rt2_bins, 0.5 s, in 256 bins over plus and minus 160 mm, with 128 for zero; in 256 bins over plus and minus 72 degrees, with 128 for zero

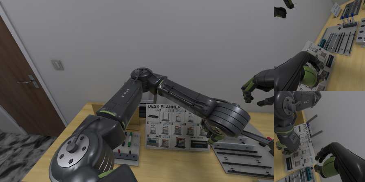R 548 69 478, 29 6 -95, -2 100 6, 11, tips 15 34 124, 23 60 126, 6 60 125, -10 40 66, -22 39 59. L 455 103 300, 1 1 -100, -98 -22 -1, 12, tips 15 -33 124, 24 -60 125, 6 -60 126, -10 -40 66, -21 -39 60. Base. Head 56 32. Camera 75 75 677, 48 70 -53, 83 -56 0

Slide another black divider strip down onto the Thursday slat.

0 128 127 128 128 128 128 224 128 128 128 128 128 128 128 128 128 128 128 128 128 128 128 123 52 54 128 129 114 223 128 128 128 128 128 128 128 128 128 128 128 128 128 128 128 128 128 128 128 128
